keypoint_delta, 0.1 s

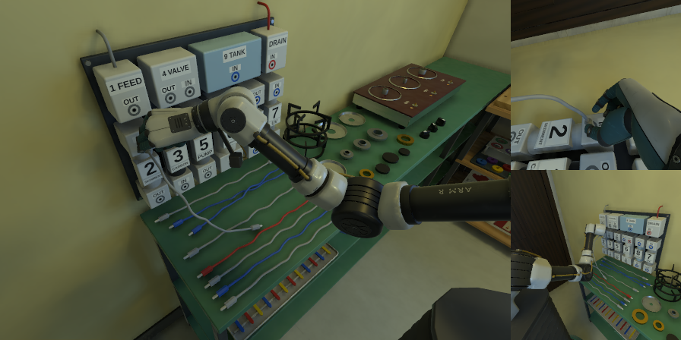R -226 385 494, -64 68 37, -72 -35 -60, 12, tips 15 28 124, 15 66 125, 6 44 74, -10 40 66, -21 39 60. Base. Camera 1481, 1 67 74, 100 -1 0

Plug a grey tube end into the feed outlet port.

R514480495503502503497499497t501500500i500499500m500500500r500500500l500500500 B500500500
